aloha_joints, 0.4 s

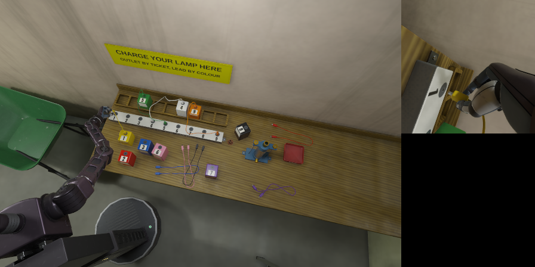R joints 42 26 -48 50 -22 -53 22, 631 -380 80, 8 -84 -53, 100 9 0, 4, tips 14 26 105, 13 48 105, 6 38 52, -8 35 47, -18 35 43. Torso joints 814. Base. Camera -254 -595 1387, 34 -16 -93, -46 -89 -1
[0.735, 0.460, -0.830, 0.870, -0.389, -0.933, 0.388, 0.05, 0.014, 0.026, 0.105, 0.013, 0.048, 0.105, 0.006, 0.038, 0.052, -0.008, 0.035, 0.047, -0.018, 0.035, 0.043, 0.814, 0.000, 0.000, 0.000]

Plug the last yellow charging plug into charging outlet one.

[0.737, 0.443, -0.842, 0.828, -0.427, -0.914, 0.415, 0.00, 0.015, 0.037, 0.102, 0.015, 0.038, 0.102, 0.006, 0.037, 0.053, -0.009, 0.035, 0.047, -0.018, 0.034, 0.044, 0.814, 0.000, 0.000, 0.000]
